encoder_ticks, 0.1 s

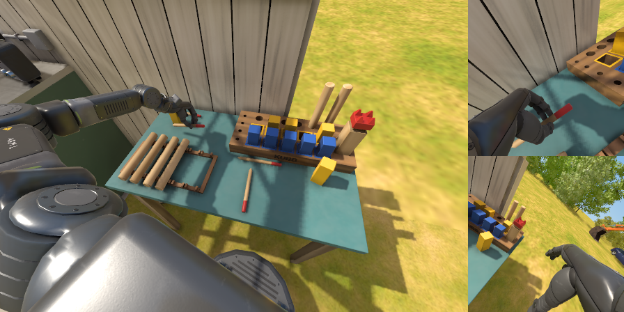R joints 68 87 -41 126 83 -67 26, 418 -331 333, 17 5 -98, 95 25 18, 96, tips 15 -12 123, 23 106 124, 6 106 125, -10 40 67, -21 39 60. L joints 48 83 -62 88 93 -35 13, 471 494 82, 1 -26 -97, -99 -14 3, 9, tips 15 -35 124, 24 -58 125, 6 -58 125, -10 -41 58, -21 -41 52. Torso joints 261. Base. Head 31 50. Camera 89 40 602, 50 33 -80, 51 -86 -3
2827,3043,1581,3481,2997,1289,2349,96,15,-12,123,23,106,124,6,106,125,-10,40,67,-21,39,60,2589,2992,1347,3050,3105,1651,2194,9,15,-35,124,24,-58,125,6,-58,125,-10,-41,58,-21,-41,52,261,0,0,2048,2396,2619

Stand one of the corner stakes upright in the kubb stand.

2827,3044,1581,3481,2997,1289,2349,96,15,-12,123,23,106,124,5,106,125,-10,40,67,-21,39,60,2590,2981,1379,3026,3283,1614,2098,0,16,-45,120,23,-53,124,6,-54,123,-10,-41,57,-21,-41,52,261,0,0,2048,2396,2619
